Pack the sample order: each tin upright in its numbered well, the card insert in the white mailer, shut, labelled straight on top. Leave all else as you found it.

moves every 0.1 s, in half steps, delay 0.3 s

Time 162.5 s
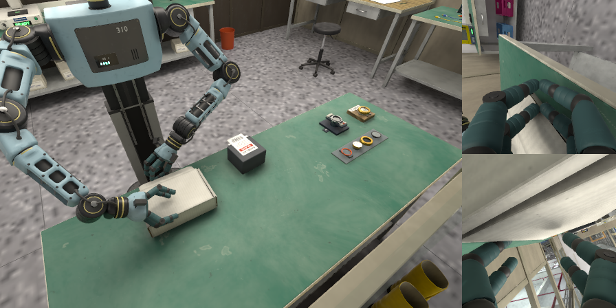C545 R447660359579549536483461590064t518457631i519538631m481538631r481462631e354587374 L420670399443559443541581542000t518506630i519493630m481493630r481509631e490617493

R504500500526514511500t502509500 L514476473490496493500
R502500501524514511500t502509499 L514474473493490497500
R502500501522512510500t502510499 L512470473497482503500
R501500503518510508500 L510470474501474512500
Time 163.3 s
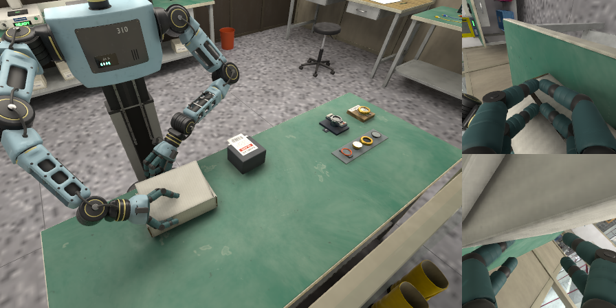C545 R449660356579550536502439580059t519463631i519538631m481538631r481462631e357586374 L424662391451555433542583538000t518506630i519493630m481493630r481508631e487620494

R494500513489492495500 L498492490522460540500
R494500515484490493500t500505500 L495496496524460544500
R494500515482488492500t500504500 L496500498524462544500
R492502514480486491500 L496504498523464543500
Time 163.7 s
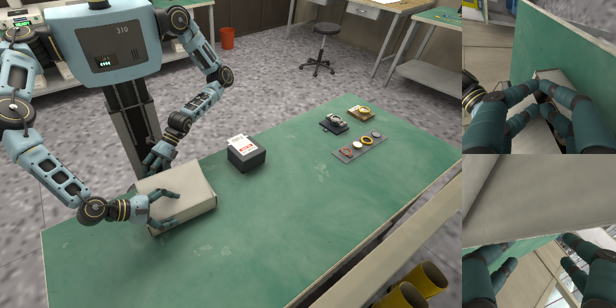C545 R449660356579550536502440580058t519464631i519538631m481538631r481462631e357586374 L424659387456554428516583553000t518506630i519493630m481494629r481507630e480625497

R490504513478484490500t500503499 L496506500521470538500
R489504515474482489500t500502499 L497508503514478528500
R489506515471482487500 L495510506510486517500
R486508516469480486500t500501500 L494512508m500499500
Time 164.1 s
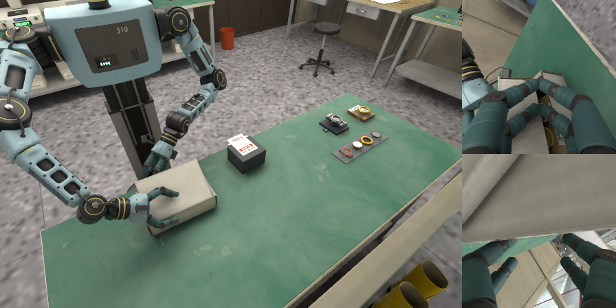C545 R448660357579550536494448585057t519465631i519538631m481538631r481462631e355586374 L424660387458553426484575564000t518506630i519493631m481495629r481508631e473629500

R485512513467480485500t500501500 L493510510r500496498
R485514513466478487500 L490504517
R486514511466478487500t500501500 L488496523
R487512510468480488500t500500501 L490484533
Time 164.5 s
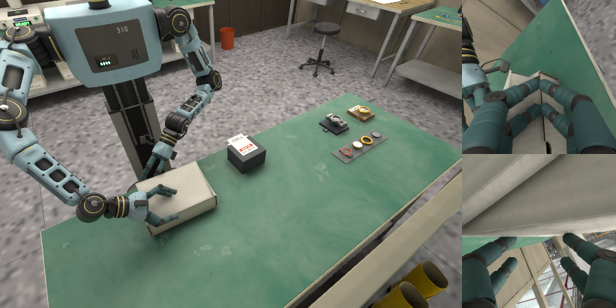C545 R447660359579549536482462591058t519464631i519538631m481538631r481462631e352587374 L423662388459553426471569566000t518506630i519493631m481496629r481509631e469630502

R488510508471480487500 L496476540
R488508508473484488500 L501480533
R491508505478486490500i500499500 Lt500499499
R494506504t500500499 L499496506r500497499
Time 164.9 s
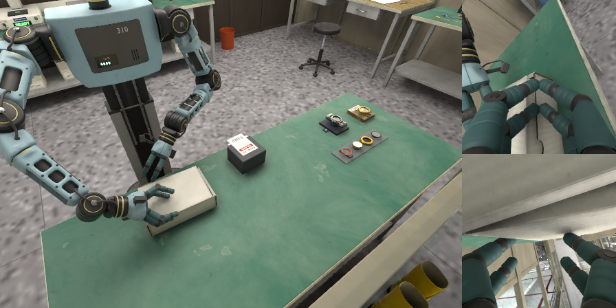C545 R446662360579550536470480593059t519463631i519539631m481538631r481462631e350588374 L421661392459553426471569566000t518506630i519493631m481494629r481507630e469630506

hold
R495504502496498500500 Lr500496499
hold
Lr500497499
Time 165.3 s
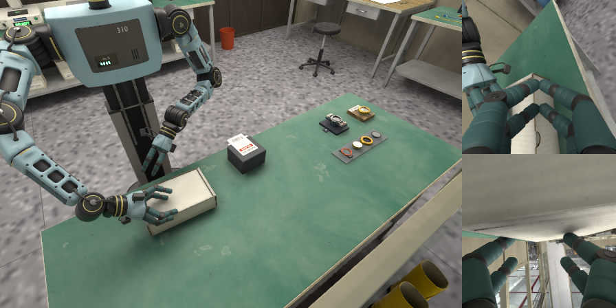C545 R445662361579549536462492592060t519462631i519539631m481538631r481462631e350589374 L422659395459553426471569566000t518507630i519494631m481494629r481507630e470629508

Ri500499501
hold
Rt499501501
Ri500499500 L498500499
hold
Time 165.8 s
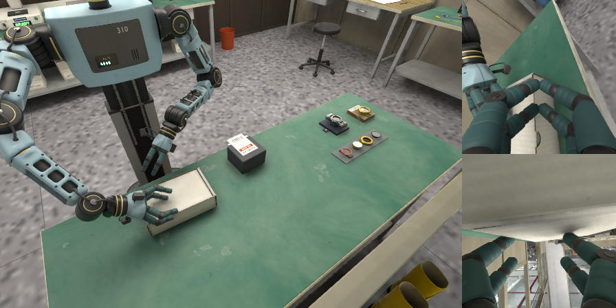C545 R445662361579549537462492592060t518462631i519538632m481538631r481462631e349589374 L422659395459553426471569566000t518507630i519494631m481493630r481507630e470629508

Rt500501500
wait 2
R496484500t501500500i500488500m500488500r500512500 L516500518496492494500t500499500i500502499m500501500r500499499
R491464500495498502500 L538502537494484489500t500506501i500494500m500495501r500504500
R479446504485492513500i500488500m500488500r500512500e481426478 L566504562491478485500t500513501i500487501m500489502r500511501
R463442510477486527500i500492500m500492500r500508500 L585504579488472482500t500514500i500485500m500488501r500512501
R451452511470480539500t500512498i500485496m500485496r500515496e493388482 L598506590487468479500r500510501
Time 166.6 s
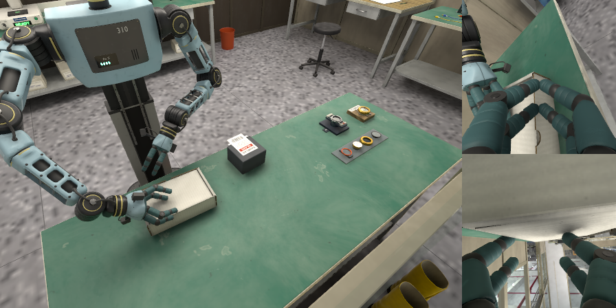C545 R444660361579550536462493592053t519462631i519531632m481531632r481469631e348587373 L424659397463553424470571564000t518508631i519493630m481492630r481507630e469629512

R448464508469480541500t500504500i500495500m500495500r500505500e500400489 L603508594486466476500t500504500i500494500m500495500
R462478503475484531500t500512500i500497500m500497500r500503500e502434496 L604508592487464475500
Ri500499500m500500501r500500501e504464500 L604508592488462473500t500499500
Rt500513497i500483494m500483494r500517494 L604508592489460471500i500501500
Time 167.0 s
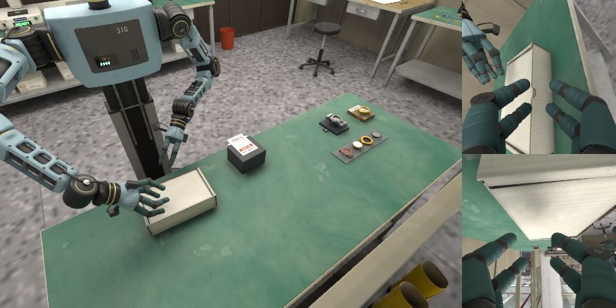C545 R437653362565568534455499589034t519469631i519519630m481519630r481481630e345570370 L439660410481551416468578554026t518521631i519479631m481481631r481519631e467623531

R497500501t500504500i500500501m500501500r500500501 L604508592487458470500i500501500
Rt500503500i500498500m500498500r500502500 L605510595487458470500t500499500
Rt500501502i500508503m500508503r500492503 L605510595489458471500
L606510597491460472500
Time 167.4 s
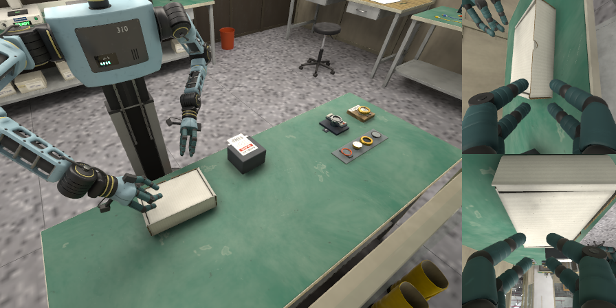C545 R435651362559574532451501587016t519479630i519512628m481512628r481488629e346566370 L457661425506546411470586542026t518521631i519479631m481480631r481520631e453614547

Rt500501500m500504501 L604510596490460474500
L605510595490462474500
L600510590491464476500
Ri500501500 L585508575492466479500
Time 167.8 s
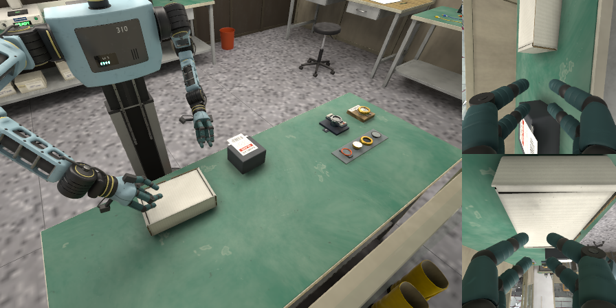C545 R435652362559574532451501587023t519480631i519519631m481519631r481481631e346566370 L475662440532537413476592531025t518520631i519480631m481480631r481520631e433608552

L564506559493470482500
L537504536
L518502519
hold
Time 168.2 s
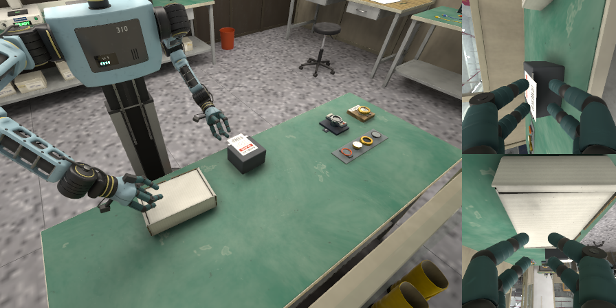C545 R435652362559574532451501587024t519480631i519520631m481520631r481481631e346566370 L490664453551528419483596522024t518520631i519480631m481480631r481520631e420608548

hold
L501500503500498500500
L499500502
hold
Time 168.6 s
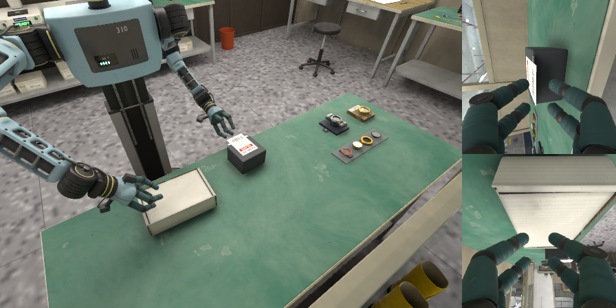C545 R435652362559574532451501587024t519480631i519520631m481520631r481481631e346566370 L492664455556526421484597521024t518520631i519480631m481480631r481520631e417608546

hold
L510498487
L521498472
L529496460
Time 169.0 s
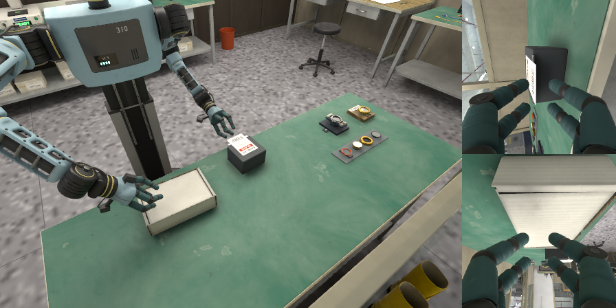C545 R435652362559574532451501587024t519480631i519520631m481520631r481481631e346566370 L492664455556526422484597521024t518520631i519480631m481480631r481520631e417608546

L529496460
L526496466
L521498472
hold
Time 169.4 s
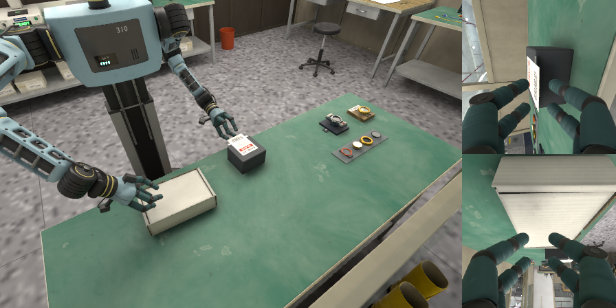C545 R435652362559574532451501587024t519480631i519520631m481520631r481481631e346566370 L496664450556526422484597521024t518520631i519480631m481480631r481520631e421613544

hold
L501500498
hold
hold
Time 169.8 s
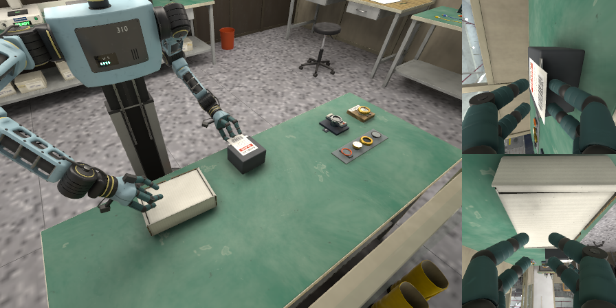C545 R435652362559574532451501587024t519480631i519520631m481520631r481481631e346566370 L499663446556526422484597521024t518520631i519480631m481480631r481520631e424615542

hold
Lt500495500i500505500m500505500r500494500
hold
Lm500505500r500494500
Lt500495500i500505500m500505500r500494500
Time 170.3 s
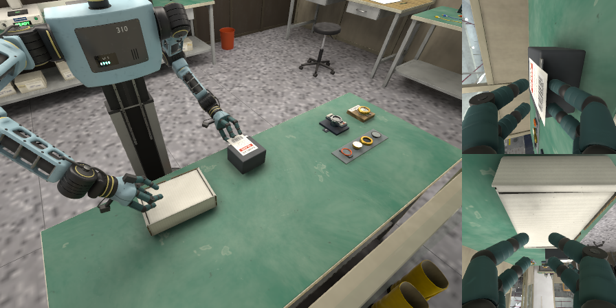C545 R435652362559574532451501587024t519480631i519520631m481520631r481481631e346566370 L499664446556526422484597521023t518519631i519480631m481481631r481519631e424616542

Lt500495500i500505500m500505500r500494500
Lm500505500r500494500
Lt500495500i500505500m500505500r500494500
Lt500495500i500505500m500505500r500494500
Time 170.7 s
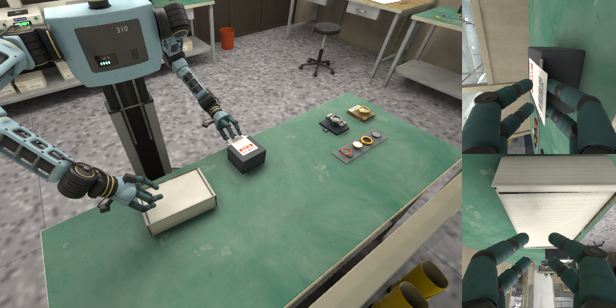C545 R435652362559574532451501587024t519480631i519520631m481520631r481481631e346566370 L499664446556526422484597521011t518513631i519486631m481487631r481512631e424616542

Li500505500m500505500
Lt500495500i500505500m500505500
L499498502t500499500i500501500m500502499r500497499
Lt500495497i500509496m500510495r500489495
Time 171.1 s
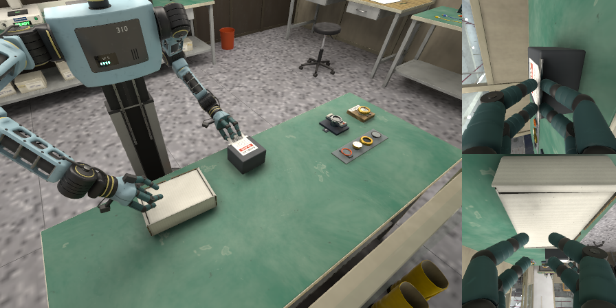C545 R435652362559574532451501587024t519480631i519520631m481520631r481481631e346566370 L499664446556526422484597521000t518507631i519491631m481491632r481506632e424616542

Lt500490494i500517491m500518490r500481489
Lt500486492i500521488m500523487r500476486
hold
Lr500478487
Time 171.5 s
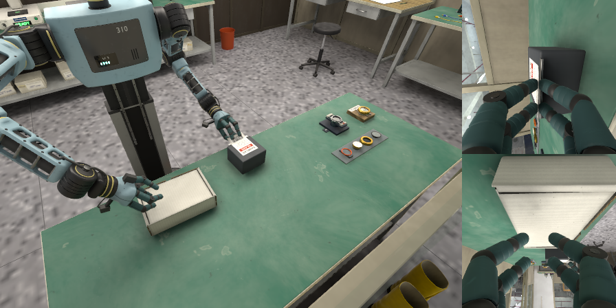C545 R435652362559574532451501587024t519480631i519520631m481520631r481481631e346566370 L499663446556526422484597521000t518506631i519493631m481493631r481506632e424616542

Lt500488494
hold
Le488502492
hold
Le481504485
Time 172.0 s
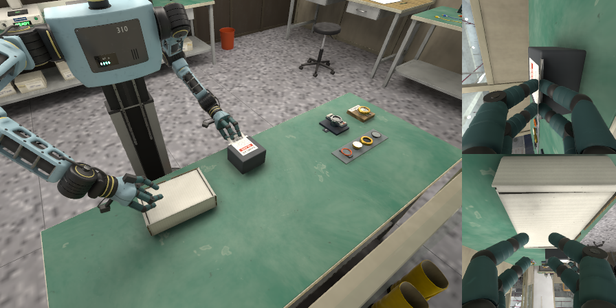C545 R435652362559574532451501587024t519480631i519520631m481520631r481481631e346566370 L499663446556526422484597521000t518505630i519494630m481493631r481504631e424616542

L496484505
L495458506
L491432509
L489414506
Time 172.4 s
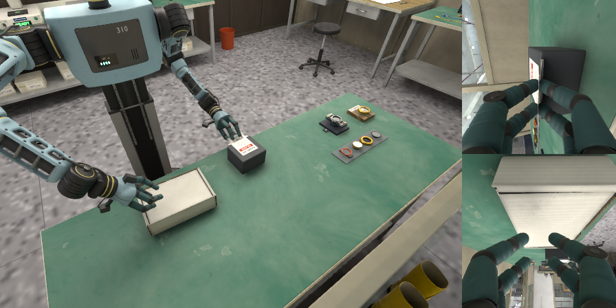C545 R435652362559574532451501587024t519480631i519520631m481520631r481481631e346566370 L499663446556526422484597521000t518505630i519494630m481493631r481504631e421616541

L474422484
L453442453500502500500
L431468423
L420484405502504501500
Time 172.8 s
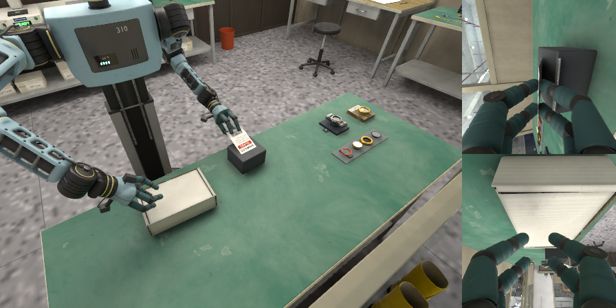C545 R435652362559574532451501587024t519480631i519520631m481520631r481481631e346566370 L498653447556527422484596521000t518505630i519494630m481494631r481504631e424610547

L412494397502506501500
L410498397504508502500e487544442
L410502397504508502500e483542435
L410502397504508502500e481540430
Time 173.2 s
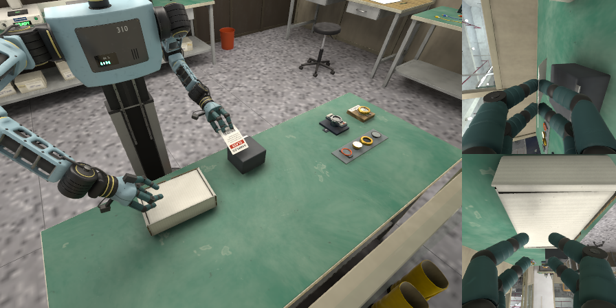C545 R435652362559574532451501587024t519480631i519520631m481520631r481481631e346566370 L487647434556527421484596522000t518505630i519494630m481494631r481504631e420614542

L409502394503508503500e478536422
L407502393503508503500e494538425
L408502391503508503500e517544427
L409502394503508503500e540548426
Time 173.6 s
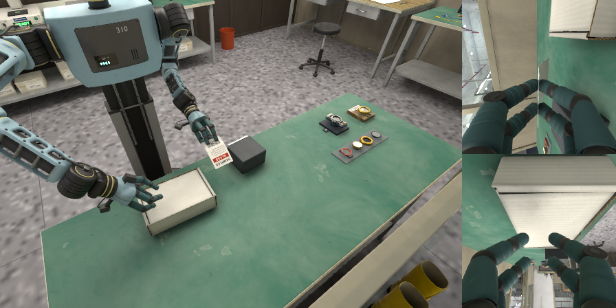C545 R435652362559574532451501587024t519480631i519520631m481520631r481481631e346566370 L473648417553529420484596525000t518505630i519494630m481494631r481504631e416621530

L411502395504508502500e554548419
L414502398504508502500e552544412
L422502410504508502500e542532416
L436502428e533524425
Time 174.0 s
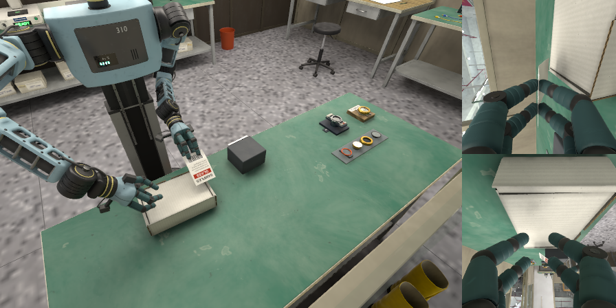C545 R435652362559574532451501587024t519480631i519520631m481520631r481481631e346566370 L458648399549532419483595527000t518505630i519494630m481494631r481504631e419628517

L458500453503506503500e525514448
L477500477e517508471
hold
hold
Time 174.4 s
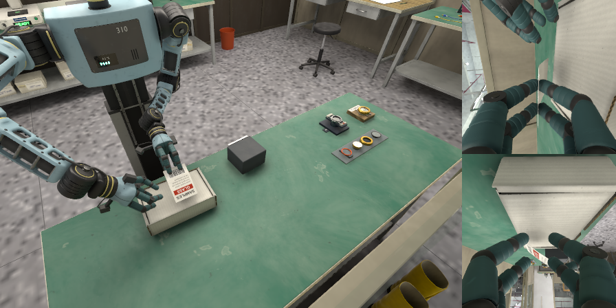C545 R435652362559574532451501587024t519480631i519520631m481520631r481481631e346566370 L445648384547533418484594529000t518505630i519494630m481494631r481504631e425632504

L501500503
hold
hold
hold
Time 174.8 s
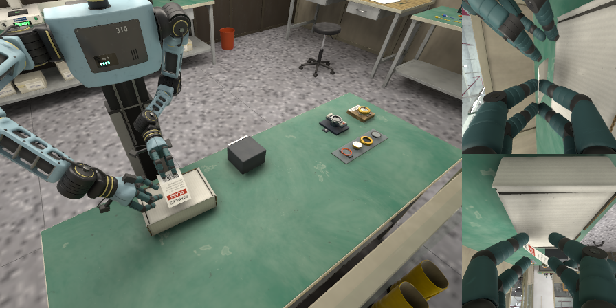C545 R435652362559574532451501587024t519480631i519520631m481520631r481481631e346566370 L443648382545534418483594530000t518505630i519494630m481494631r481504631e426633503

L503500503
hold
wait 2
R503498503 L501502503
R511500509 L500518504
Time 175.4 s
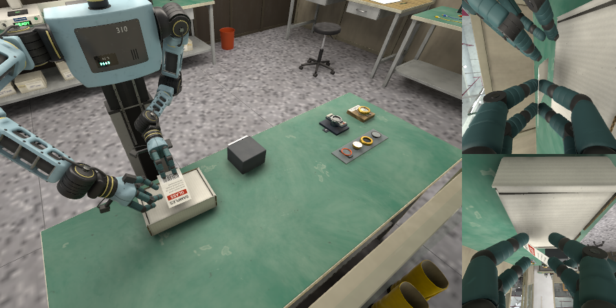C545 R435652362559574532451501587024t519480631i519520631m481520631r481481631e346566370 L444649382545534418483594530000t518505630i519494630m481494631r481504631e426633503

R526502516e515514500 L499536506e500500500
R541504525 L496544509504500502500e501500503
R552504530 L494540513507500503500e501500503
R558504532 L493534516513500506500
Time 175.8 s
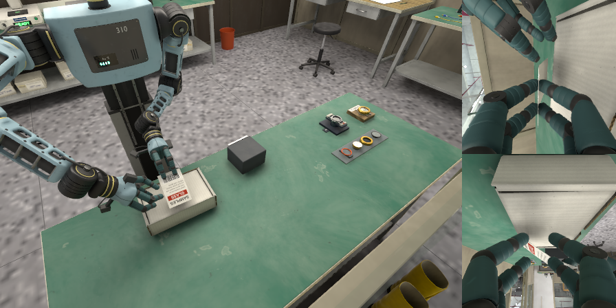C545 R436652363559574532451501587024t519480631i519520631m481520631r481481631e347566370 L444651382545534418483594530000t518505630i519494630m481494631r481504631e426633504

R558504532500502500500 L493532516517500510500
R551504529 L494528515521500512500e507502494
R540504524 L495524511523500512500e519506487
R524502515 L497516507517500510500e521506487
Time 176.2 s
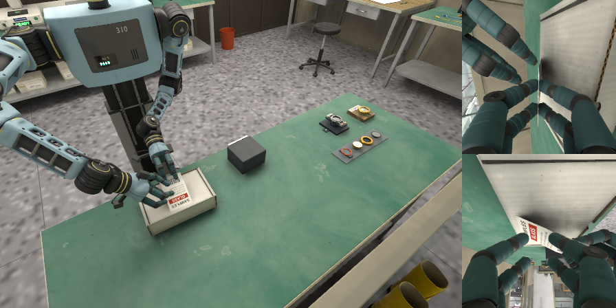C545 R445653367559574532451500587024t519480631i519520631m481520631r481481631e353568371 L443658384544540420480591535000t518505630i519494630m481494631r481504631e426633504

hold
hold
Lt500489495m500522487r500478486
hold
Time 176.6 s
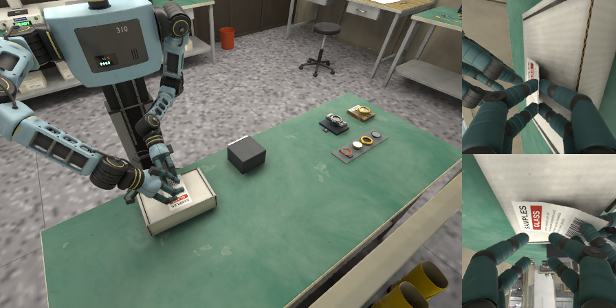C545 R450654370559574532452500588024t519480631i519520631m481520631r481481631e358569372 L442661385542551425475586545000t518505630i519494630m481494631r481504631e428633503

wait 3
L497498503
hold
hold
L497498501
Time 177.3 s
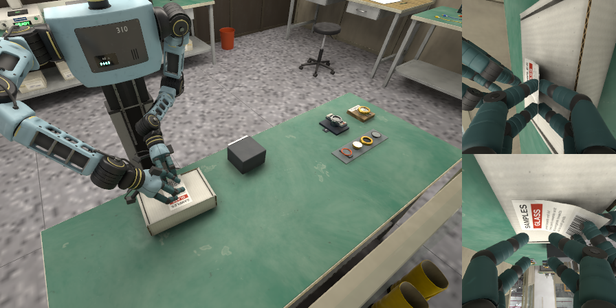C545 R450654370559574532452500588024t519480631i519520631m481520631r481481631e358569372 L442661385541552425475586545000t518505630i519494630m481494631r481504631e428633503

hold
hold
R504510506 L499498502t500495497i500510495m500512494r500488494
R511522509 L499496502t501500500i500501500m500500501r500500501
R512532512 L499494502t500502500i500498500m500498500r500502500
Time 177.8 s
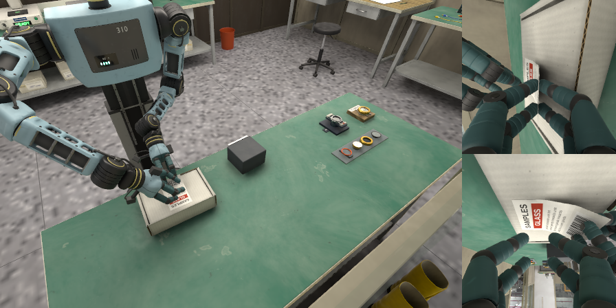C545 R450653370559574532452500588024t519480631i519520631m481520631r481481631e358569372 L442661385541552425475586545000t518505630i519494630m481494631r481504631e428633503

R510534511 L499492502t500504500i500496500m500496500r500504500
R503530508 Lt500509500i500491500m500491499r500511499
R500526504 Lt500511500r500512499
R499520502 Lt500510501m500494500r500511499
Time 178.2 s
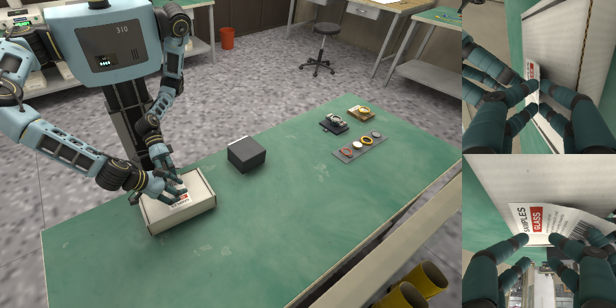C545 R452658371559574532452500588024t519480631i519520631m481520631r481481631e360572372 L442661385541552425475586545000t518507630i519492631m481492631r481506632e428633503

R500516504 Lt500507501r500508499
R500512504 Li500494502
Lt500498499i500499501m500504499r500494498
Lt500491497i500505499m500511496r500483495
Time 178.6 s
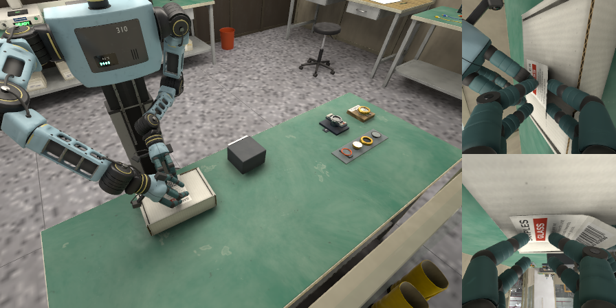C545 R452661371559574532452500588024t519480631i519520631m481520631r481481631e361575373 L442660385541551425475586545015t518519631i519489629m481484631r481520631e428633503

Rt500499501 Lt500485495i500513495m500518492r500476492
Lt500484494i500515493m500519491r500476490
Lt500491496i500510495m500509496r500485494
Lt500495499i500504499m500503500r500490497
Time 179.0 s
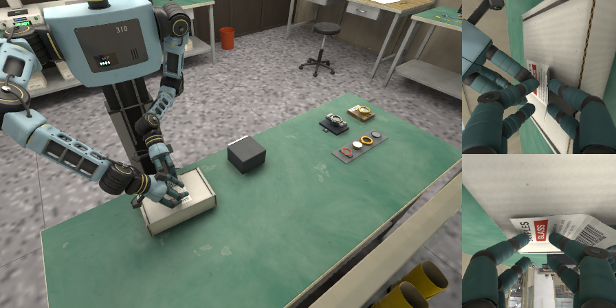C545 R452661371559574532452501588023t518481630i519520631m481520631r481481631e361575373 L442661385541551425475586545006t518515630i519493628m481493628r481514630e428633502

Rt501498502 Lt500497500i500500501m500499502r500494499
Lt500500501i500497502m500496502r500498499
Li500496502m500496502r500499500
Rt502497501 L498496504t500501500i500496501m500495501r500500499
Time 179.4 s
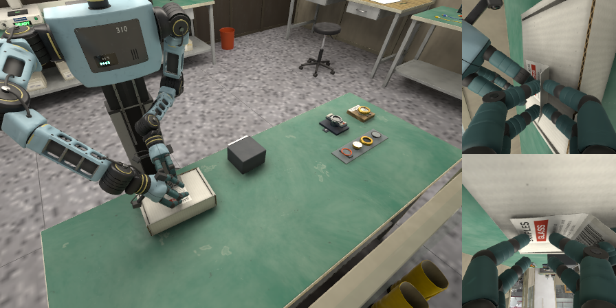C545 R452661371559574532452501588023t518481631i519520631m481520631r481481631e361575373 L442661385541552425475586545000t518512630i519496628m481496628r481512630e428633502

Lt500501500i500495502m500495502r500500499
L497498507t500501500r500501500
L494498513i500497501m500497501
Rt502497501 L488498521
